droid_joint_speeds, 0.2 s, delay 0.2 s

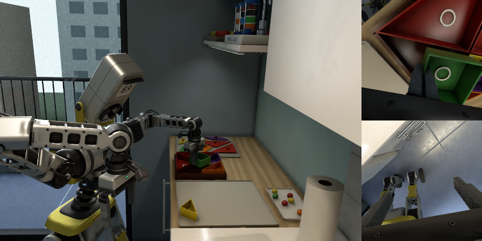R joints -9 130 29 125 -48 80 -136, 312 -255 235, 0 0 -100, 0 -100 0, 110. L joints 108 110 -103 122 -97 96 -8, 259 477 77, 2 5 -100, 35 94 6, 3. Torso joints 422. Base. Camera 736 -854 697, -37 89 -27, 92 39 2

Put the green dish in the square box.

[0.00, 0.00, 0.00, 0.00, 0.00, 0.00, 0.00, 0.00, -0.05, -0.03, -0.09, -0.04, -0.05, -0.12, 0.01, 1.00, 0.000, 0.000, 0.000, 0.00]
